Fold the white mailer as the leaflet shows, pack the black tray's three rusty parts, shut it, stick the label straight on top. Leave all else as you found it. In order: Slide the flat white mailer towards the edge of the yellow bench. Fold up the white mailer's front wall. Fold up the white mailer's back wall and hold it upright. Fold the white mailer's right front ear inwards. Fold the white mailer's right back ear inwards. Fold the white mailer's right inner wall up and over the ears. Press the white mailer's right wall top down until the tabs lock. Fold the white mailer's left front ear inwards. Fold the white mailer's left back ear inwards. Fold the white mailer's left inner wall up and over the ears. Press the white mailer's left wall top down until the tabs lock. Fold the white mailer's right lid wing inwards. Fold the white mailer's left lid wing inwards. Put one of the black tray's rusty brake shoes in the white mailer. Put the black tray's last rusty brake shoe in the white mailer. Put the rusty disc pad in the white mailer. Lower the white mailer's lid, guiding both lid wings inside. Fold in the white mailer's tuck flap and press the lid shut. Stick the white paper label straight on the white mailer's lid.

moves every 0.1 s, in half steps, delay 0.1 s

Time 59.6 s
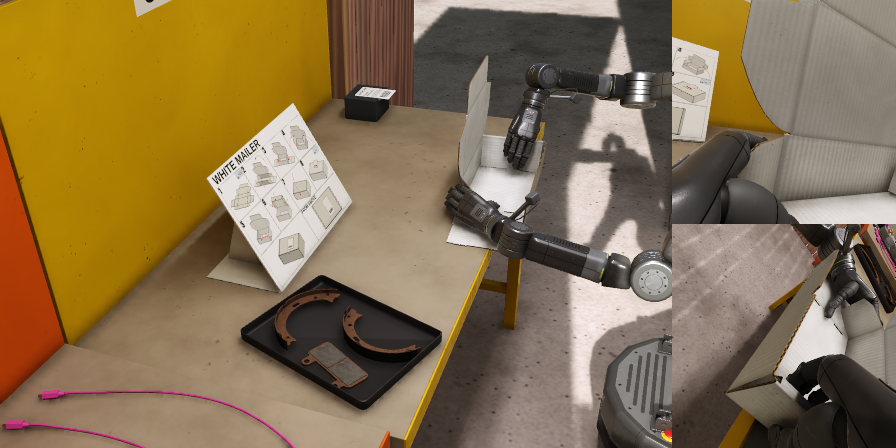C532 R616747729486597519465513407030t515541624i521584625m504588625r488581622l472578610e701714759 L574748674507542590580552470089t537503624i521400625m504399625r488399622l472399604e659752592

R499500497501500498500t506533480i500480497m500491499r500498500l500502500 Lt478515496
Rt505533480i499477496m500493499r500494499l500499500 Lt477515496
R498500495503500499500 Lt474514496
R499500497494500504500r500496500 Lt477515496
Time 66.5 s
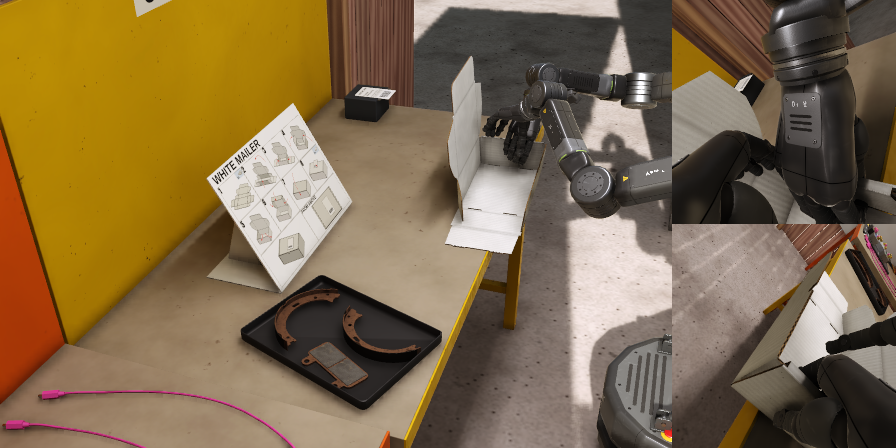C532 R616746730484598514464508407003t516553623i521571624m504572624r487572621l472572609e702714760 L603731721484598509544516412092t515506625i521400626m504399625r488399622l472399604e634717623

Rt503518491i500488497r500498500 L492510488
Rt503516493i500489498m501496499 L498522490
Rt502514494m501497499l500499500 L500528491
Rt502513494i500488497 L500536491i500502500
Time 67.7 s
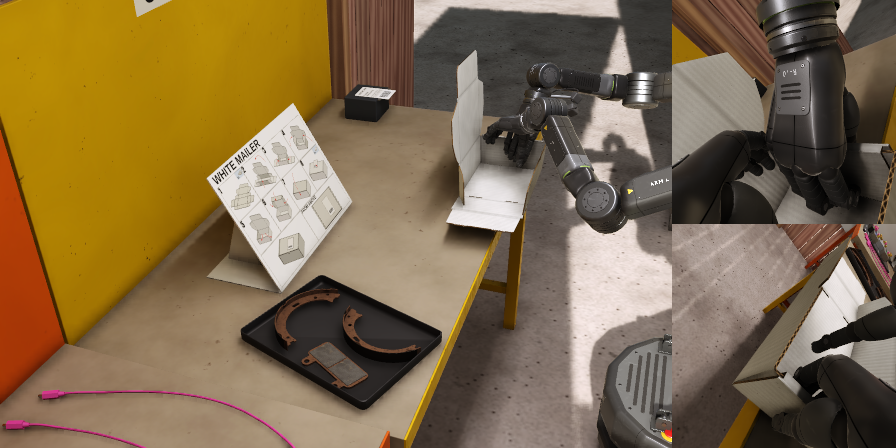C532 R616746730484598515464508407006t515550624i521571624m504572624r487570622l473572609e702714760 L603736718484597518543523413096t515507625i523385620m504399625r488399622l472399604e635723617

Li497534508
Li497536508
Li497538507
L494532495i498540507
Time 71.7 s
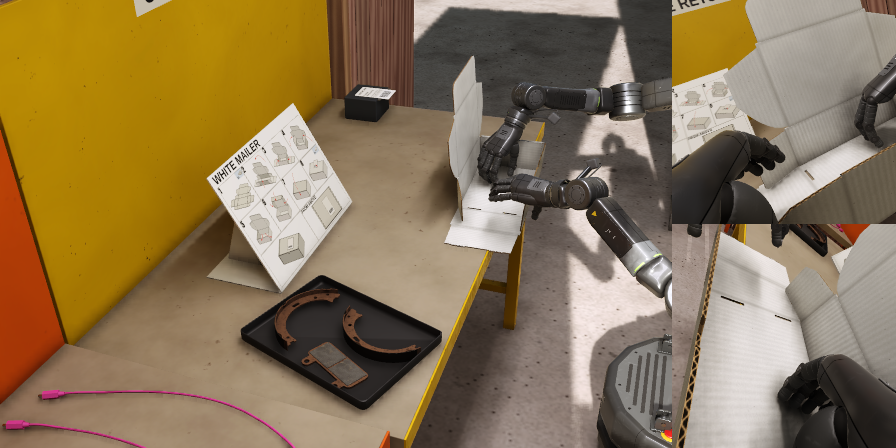C532 R599751709500600500422500437053t515513624i521580625m504581625r487582622l473583609e689716746 L596737650481583553578545457092t515507625i521399625m504399625r488399622l472399604e661738551

Rm500501501
Rt501500501m500502501
Ri500503501
R505522504
Ri500504500 L499498506
Rm500503500
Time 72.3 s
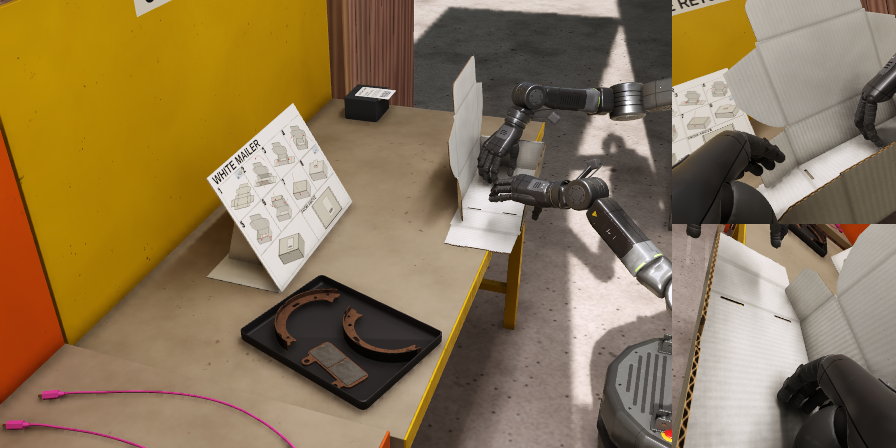C532 R599750709500600500423500437052t515513625i521580626m504581625r487582622l473583609e689716746 L596737650481583553578545457092t515507625i521399625m504399625r488399622l472399604e661738551

hold
Ri500504500
Rm500502501
Rt501499500i500505501
L484502506504498491500
R505524503 L459510512511496476500
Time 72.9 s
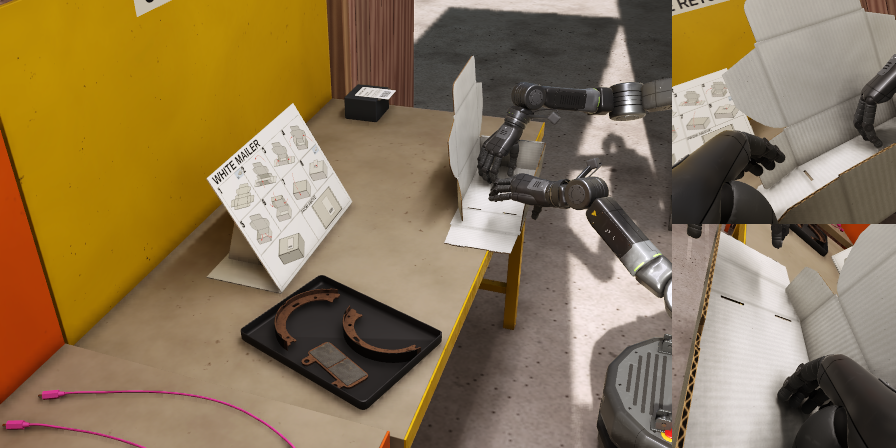C532 R599750709500600500423500437053t515513625i521580625m504581625r487582622l473583609e688716746 L596737650481583553578545457092t515507625i521399625m504399625r488399622l472399604e661738552

R504526502 L441512523517494468500
Ri500506500 L438508533520496470500
L448506546523500473500
Rt501499500 L463506558524502471500
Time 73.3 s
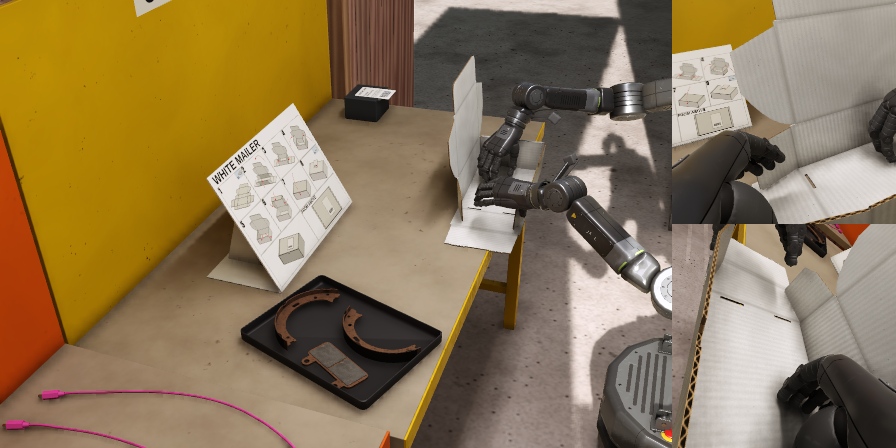C532 R599750709500600500423500437053t515512624i521580626m504581625r487582622l473583609e689717746 L587739655494579561587534464094t514508624i521399625m504399625r488399622l472399604e655738558

L479508565521504468500t502498500
Ri500507500 L498508567519504469500t503499500
Ri500508500 L497506536514506474500t504500500
L482502476509506476500t505500500
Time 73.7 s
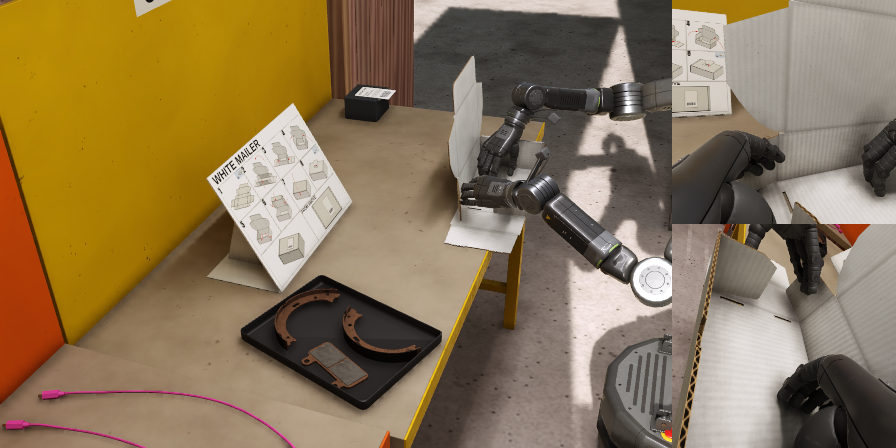C532 R598750709500600500423500437053t515512624i521579625m504581625r487582622l473583609e689717746 L583740667512569572591521465092t512506624i521399625m504399625r488399622l472399604e650740570

Ri500507500 L464500424506508478500
Ri500505500 L457498403506508478500
L451500411505510480500t499500500
L444500421502512481500
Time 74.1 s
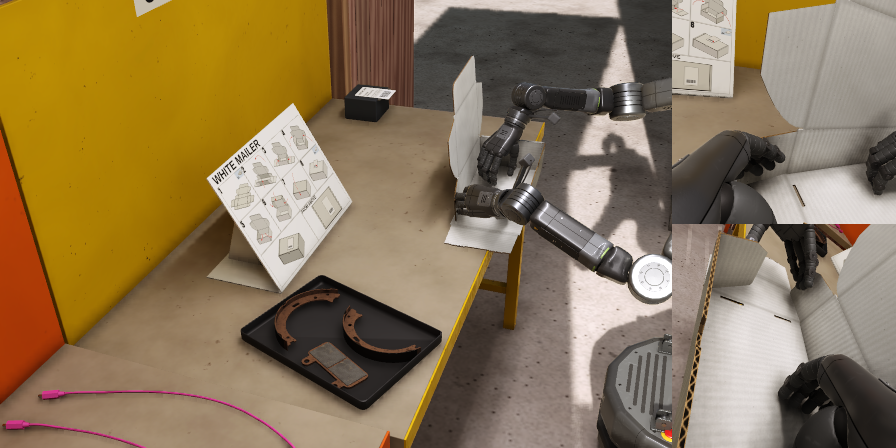C532 R598750709500600500423500437055t515512624i521583625m504581625r487582622l473583609e689717746 L578740657526562574592508461092t517506624i521399625m504400626r488399622l472399604e648736567

Ri501504500 L432500447502514486500
Rt501500501 L420500483502514492500
Rm499503501 L430502523499516497500
Ri500503500 L471504559497516501500
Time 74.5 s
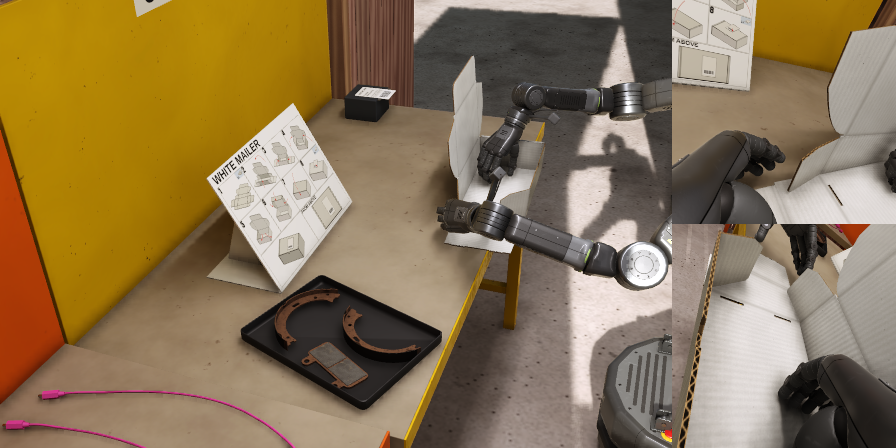C532 R598750709500600500422500437055t515512624i521583625m504581625r487582622l473583609e689717746 L565740645539557573588500453092t516506624i521400625m504400626r488399622l472399604e639728572

R506526505i500501500 L514506566497514501500
Rt500503500i500500501m500501501 L538506537499512502500
Rt500509499i499495500m500499500 L545504503500508500500
Rt501514499i499492500m500497500 L549504489500506500500
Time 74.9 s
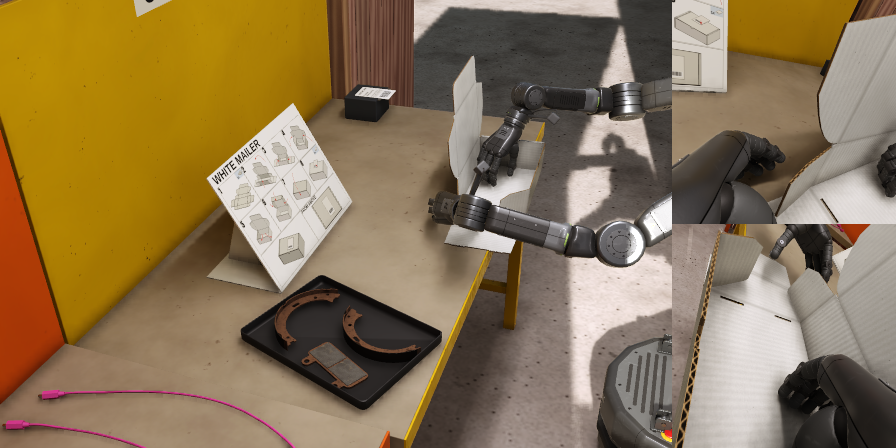C532 R598750709500600500423500437056t515512625i522584625m504581625r487582622l473583609e688716746 L565741655546557568583500444092t516506624i521400625m504400626r488399622l472399604e634725582

Rt501516498i499491499 L552502497
Rt501514499 L555502514
Rt501509499i500493500m500499500 L554504531500496500500
Rt500504500i500497500m500500501 L548504549500490500500
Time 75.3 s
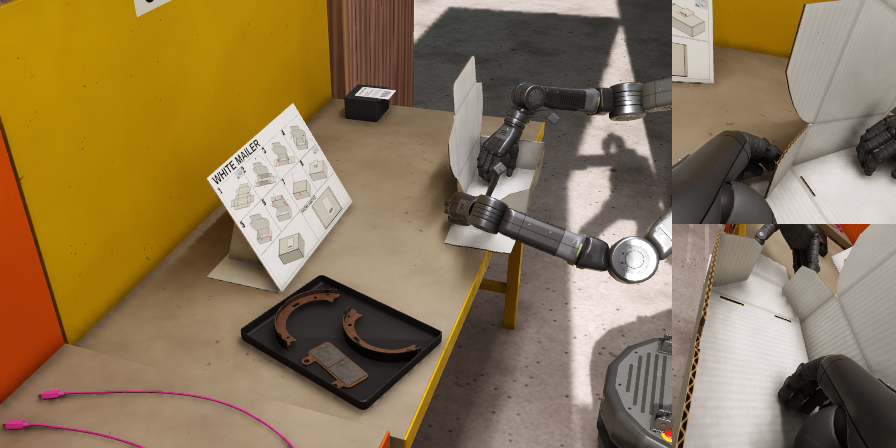C532 R598751709500600500423500437048t515517624i521580625m504579625r487582622l473583609e688716746 L575741654548557567581500442092t516506624i521399625m504400625r488399622l472399604e640731575

Rt500500501i500500501m500501500 L539504558500484500500
Rt500498500 L534504564500478500500i501500500
Ri500501500 L532506565500476500500
Rt500497500 L529506566501476503500
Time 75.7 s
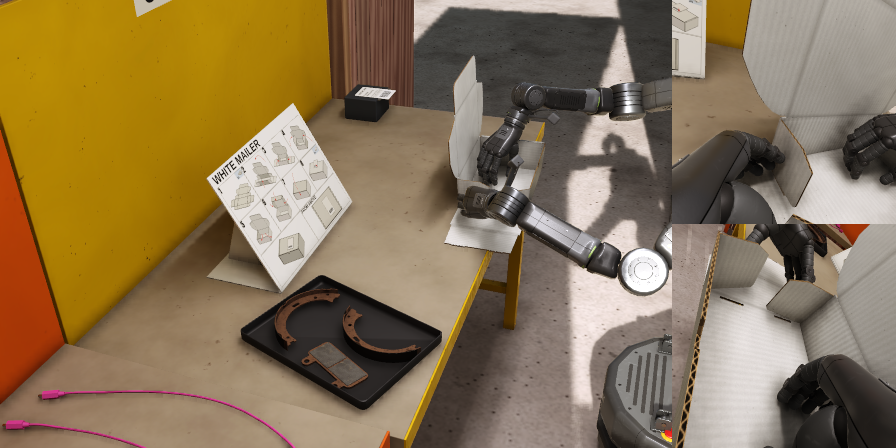C532 R598750708500600500422500437045t515519624i521578625m504580625r487582622l473583609e688716746 L583742664540558571587501451092t515506624i520400625m504400625r488399622l472399604e645737573

Rt500497500i500502500m500501500 L530506569502476505500t500501500
Rt500496501 L530504569504476506500
L526504558502478505500e521526527
Ri500502501 L513502534t501501500i501499500
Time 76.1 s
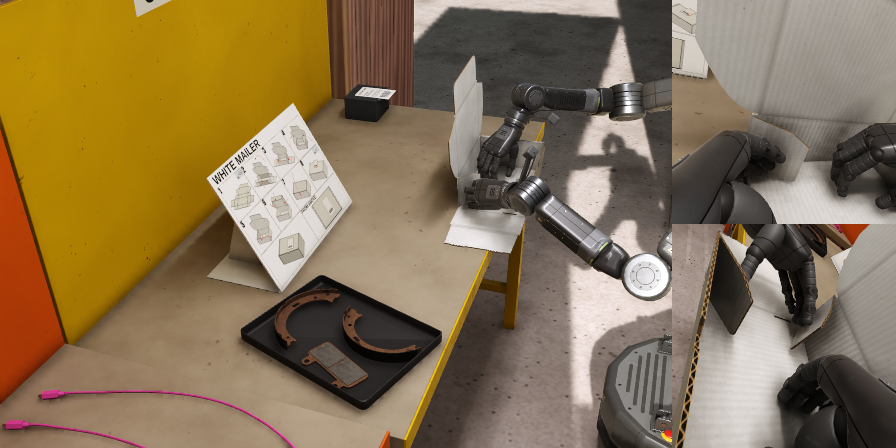C532 R598751708500600500422500437046t515518623i521578625m504580625r487582622l473583609e688717746 L588743677526557578594504466091t514506624i521400626m504400626r488399622l472399604e650742577

hold
Rt500495501 Lt501501500
hold
Lt501501500i500499499
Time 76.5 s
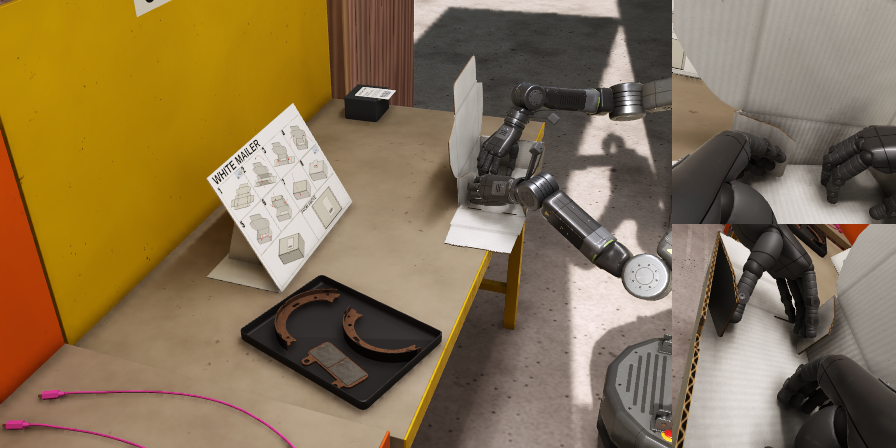C532 R598751708500600500423500437046t515518624i521578625m504581625r487582622l473583609e688716746 L590744681521558579596505471092t515506624i522400626m504400626r488399622l472399604e651744579

Li499499499
L494496484498504504500t500496500i499503500m500504500r500504500l500503501
L478488443493512510500t500490500i499509500m500510500r500510500l501508503
L461482403485520517500t500490500i500513500m500512500r500512500l501507503
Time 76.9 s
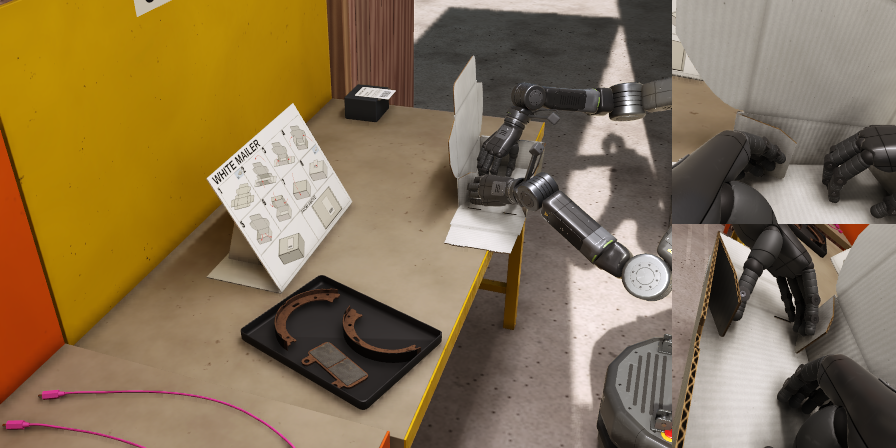C532 R598751709500600500423500437046t515519624i521579625m504581625r487582622l473583609e688717746 L589743679521558578595507469086t515503625i521403625m504402625r488402622l472402605e651743579

L458478381481524522500t500491500i500511500m500512500r500512500l500506503
L473480382480520530500t500492500i500505500m500505500r500505500l500509502
L499486392477512540500t500498500i500504500m500505500r500505500
L523492398476504548500t500498500
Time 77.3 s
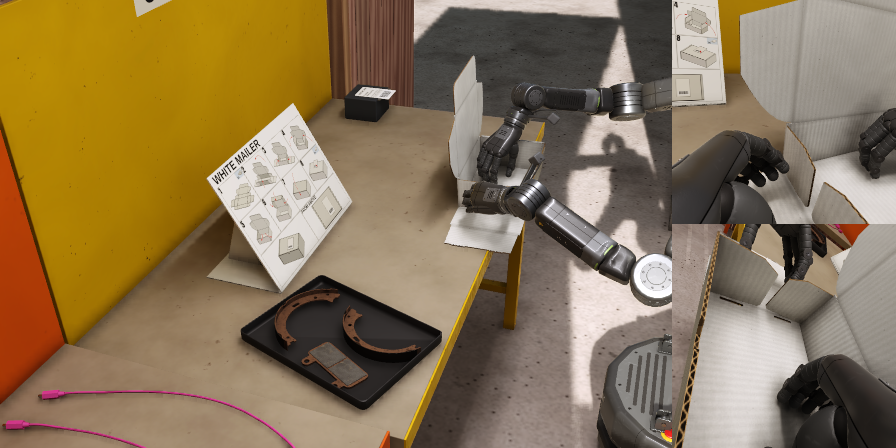C532 R598751708500600500423500437046t515518624i521578625m504581625r487582622l473583609e688716746 L582740656520572567588518455062t515491625i521415625m504415626r488414622l473413609e648734564

L537496409475500550500t500498500
L545500417477498551500
L547502421478496554500i500503500m500502500
L549510421480496553500t501483498i500511499m500506499
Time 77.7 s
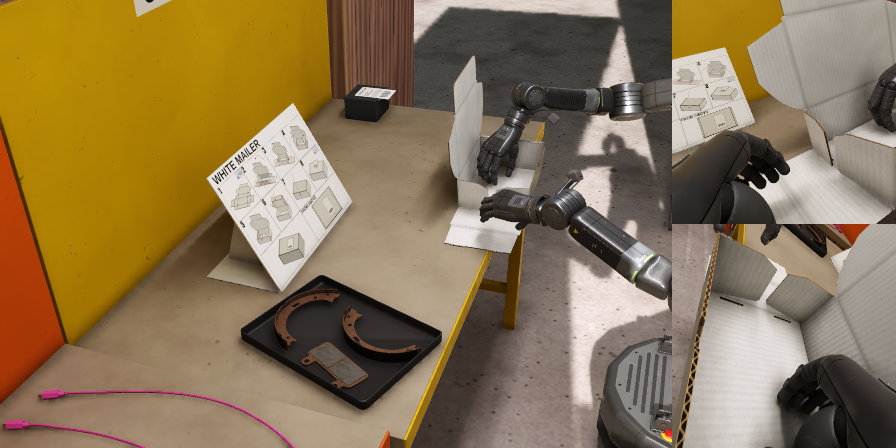C532 R598750708500600500423500437046t515518624i521578625m504581625r487582622l473583609e688717746 L588740637491584554577540451057t515490625i521417625m504417626r488417622l473415609e659728544

L553526432485500548500t500501500i500501500m500500499
L555544442491504544500t499503500i500496500m500498500
L553568452497506540500
L547586460502508534500
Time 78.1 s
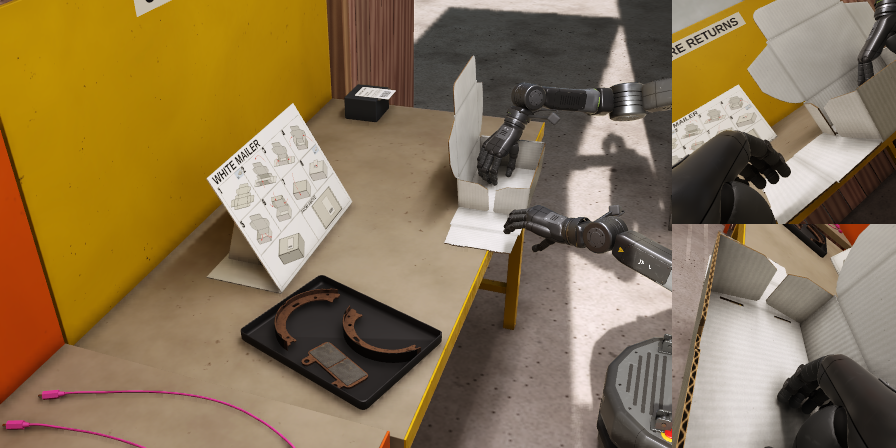C532 R598750708500600500422500437046t515518624i520578625m504581625r487582622l473583609e688717746 L598746623463580546560559446053t515487625i521419625m504418625r488417622l473415609e678723529

L528592478505508522500
L506586492506508511500t500501500
L479568508507506508500
L459546517508502506500
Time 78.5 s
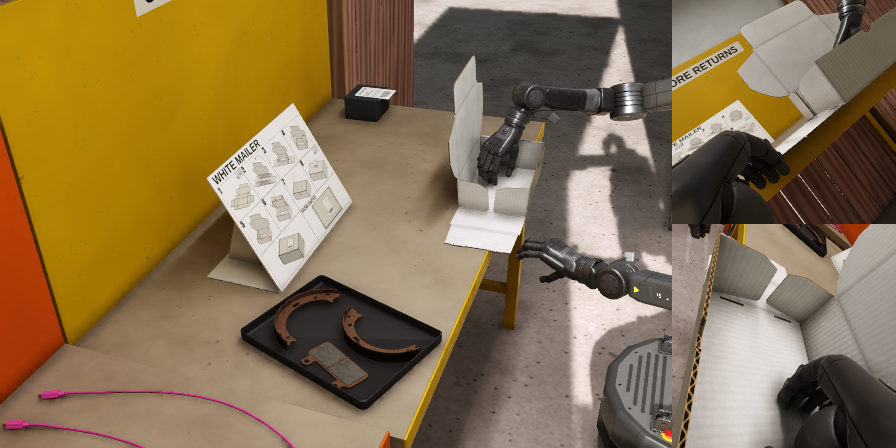C532 R598750708500600500422500437046t515519624i520579625m504581625r487582622l473583609e689717746 L602763619454572551548569446055t515488625i521418625m504418625r488417622l473415609e687724526

L445526523508500506500
L442508526506500505500
L456472519503496503500
L479434512500492500500
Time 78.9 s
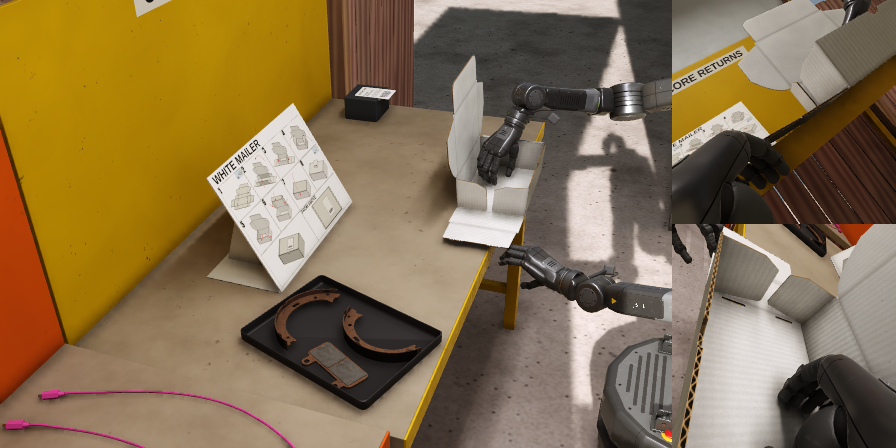C532 R598750709499600500422500437046t515519624i520579625m504581625r487582622l473583609e689717746 L592767623451567556544574449055t515489625i521418625m504419625r488417622l473415609e678727531

L495410511500490496500
L502404514499490493500m499498500
L506406525498492490500
L509408533497492488500
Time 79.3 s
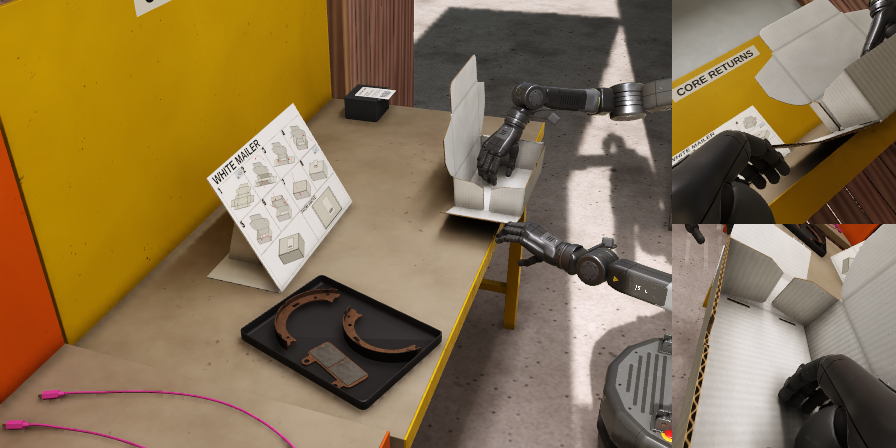C532 R598750709499600500422500437049t514517624i520581625m504581625r487582622l473583609e689717746 L591751625449568552549573452055t515489625i521418625m505419625r488417622l473415609e680730533

L513412543498494486500m499498500
L514420551497494483500
L514426559498496481500
L512434569495496478500i500498500m500501500
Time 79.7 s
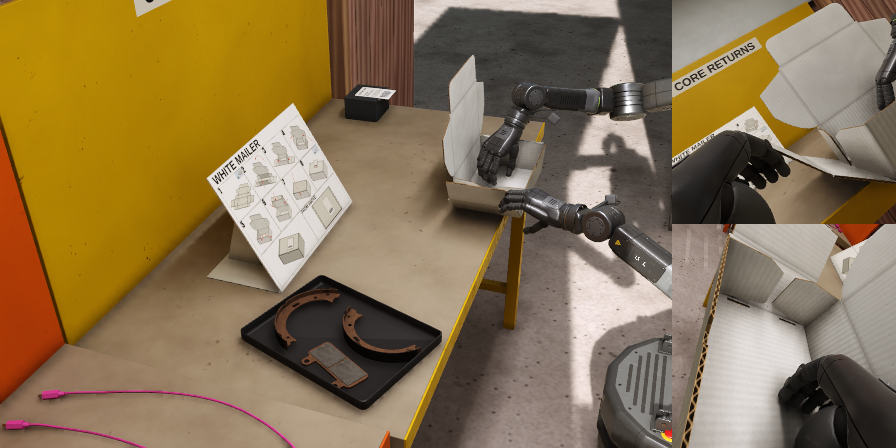C532 R598750709500600500422500437050t514516624i520581625m504581625r487582622l473583609e689717746 L594734633455574549558566453056t515489625i521419625m503417625r488417622l473415609e678738540

L511444576490498473500
L513450583485502471500i500498500
L515456588476506467500
L513462587469510466500
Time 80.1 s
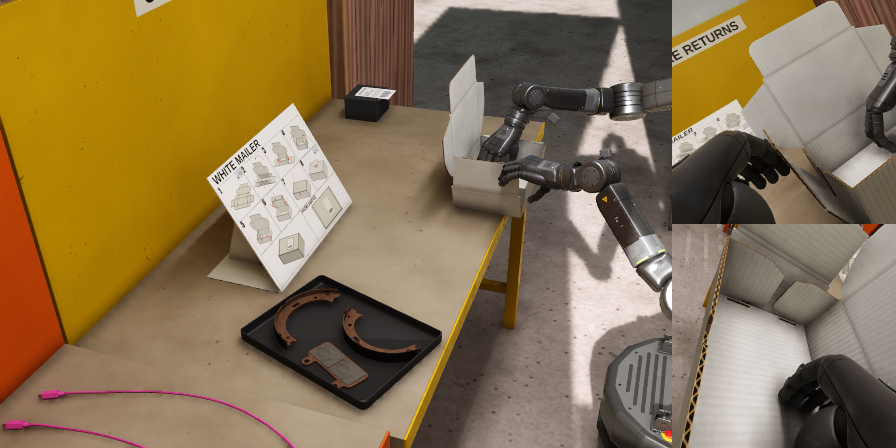C532 R598750709500600500422500437050t514516624i520581625m504581625r487582622l473583609e688716746 L597724648469585543569551449056t515489625i521418625m503418625r488417622l473415609e661740555

L507476576462528478500i501498501
L501492560458548490500
L496506547461562498500
L494514541466566502500i501498500
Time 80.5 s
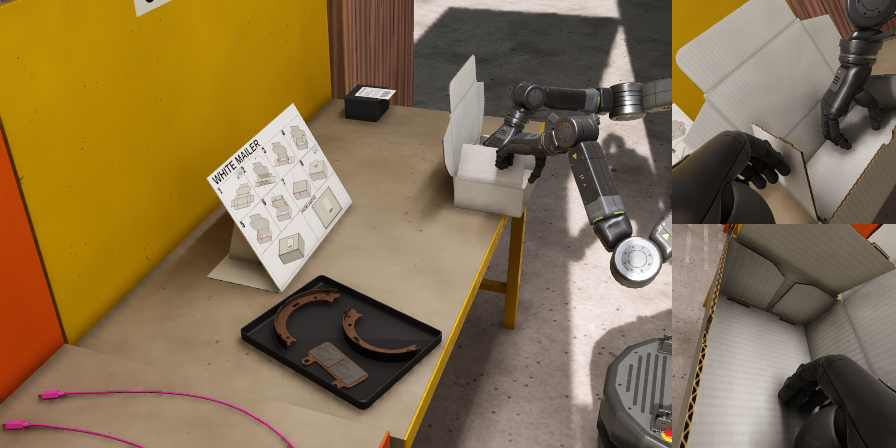C532 R598750709500600500422500437050t514516624i520581625m504581625r487582622l473583609e688716746 L599721661488597523560525424056t515489625i521418626m503418625r488417622l473415609e640729572

L490520535473570505500
L489524528476570509500
L486528520483572512500i501496500
L486528516488572517500
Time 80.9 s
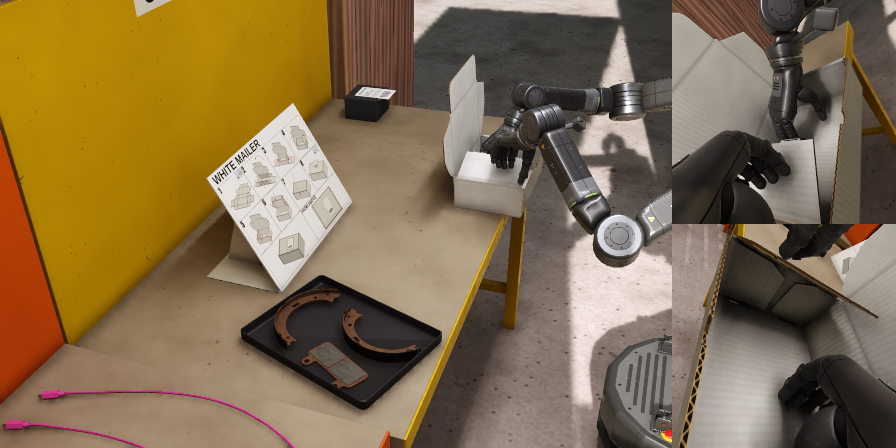C532 R598750709500600500422500437050t514516624i520580625m504581625r487582622l473583609e688716746 L597725667492599508517509402056t515489625i521418626m503418625r488417622l473415609e632721580

L484526510493572519500i501497499
L484524506495570520500
L488516503498548514500
hold
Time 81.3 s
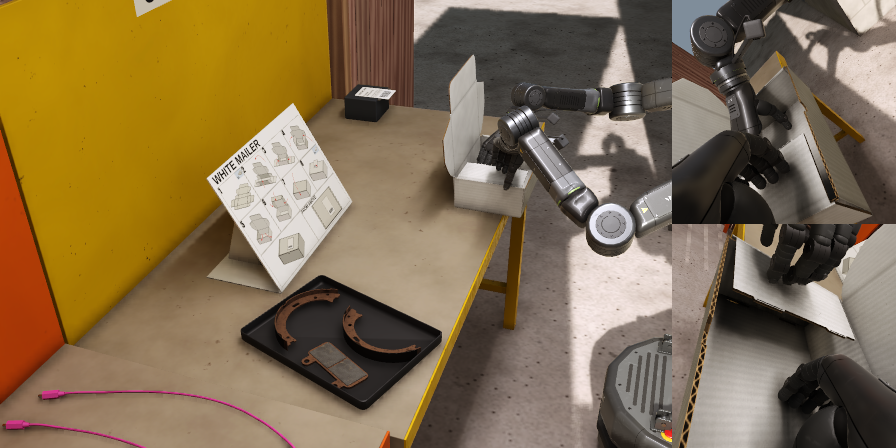C532 R598750709500600500422500437050t514516624i520581625m504581625r487582622l473583609e688716746 L593730669484598510469504405057t515489625i521415625m503418625r488417622l473415609e630717585

L500502500499504502500i500502501
L500500500
Li500503501
Li500503500
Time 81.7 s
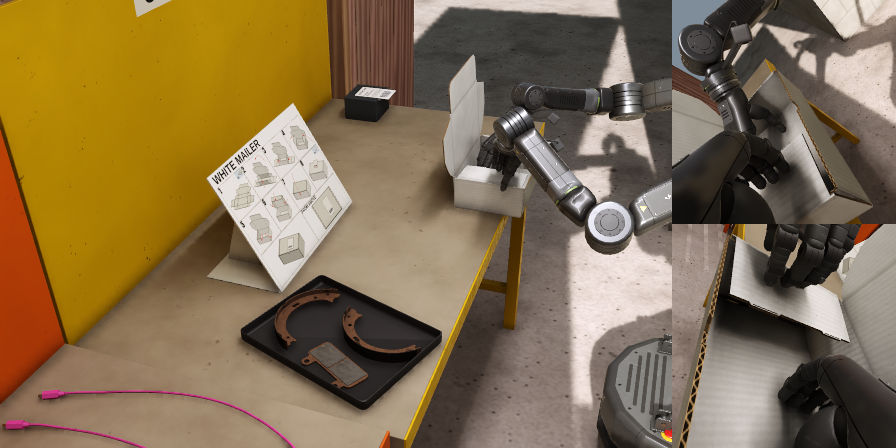C532 R598750709500600500422500437050t514516624i520581625m504581625r487582622l473583609e688716746 L593730669483598510464504407057t515489625i521415626m503418625r488417622l473415609e629717586

L499504502497502501500t500496500i500504500m501505500r500504500l500505500
L495516502495506502500i500504500r500505500
L492528503494508504500t500496500i500505500m500505500r500505500l500505500
L492532503494506504500t500496500i500505500m500505500r500505500l500505500
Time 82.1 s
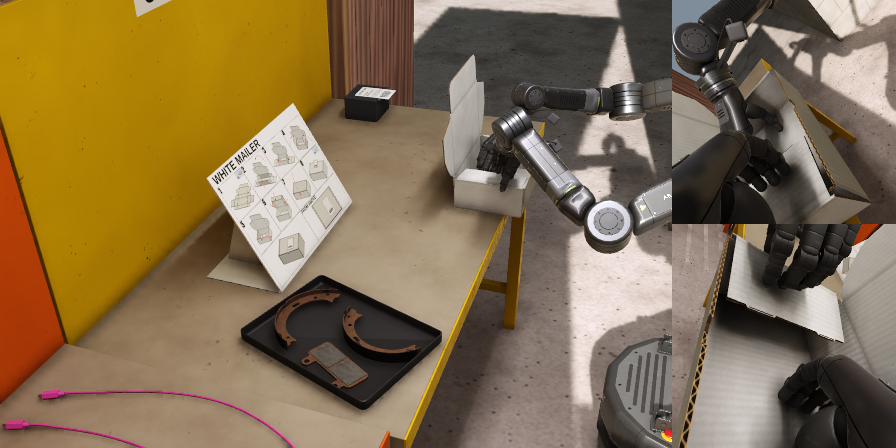C532 R598750709500600500422500437050t514516624i520581625m504581625r487582622l473583609e688716746 L593732669483598509462502408050t515486625i522418626m504422625r488421622l473420609e629717587

L493530501495502502500t500496500m500505500r500505500l500505500
L494528499495500502500t500496500i499505500m500505500r500505500l500505500
L492530498495500502500t500496500i499506500m499500500r500505500l500505500
L492528498495500502500t500495500i500506500r500505500l500505500
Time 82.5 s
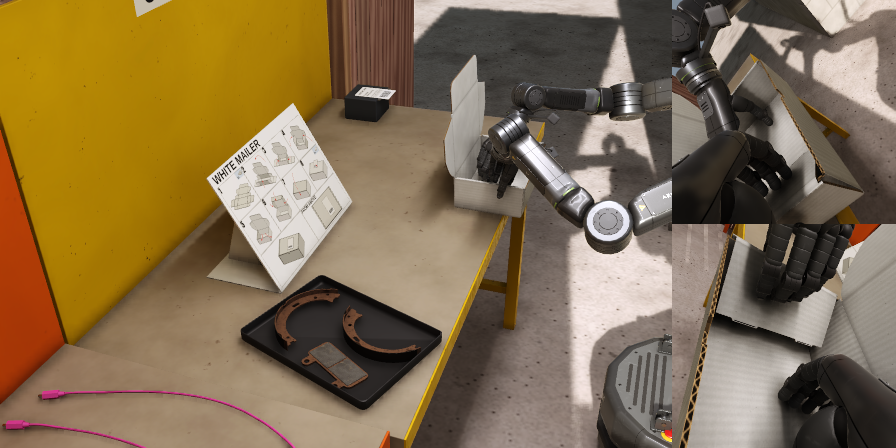C532 R598750709500600500422500437050t514516624i520581625m504581625r487582622l473583609e688716746 L591737669481598506460498408041t515481625i521424626m504427625r488427622l473426609e629718588

L490526498495498502500t500495500i500501500r500505500l500505500
L492522498495498502500t500494500i500498500m501499500r500505500l500505500
L492522498t500494500r500505500l500505500
L495520497495500502500t500494500r499500500l500505500
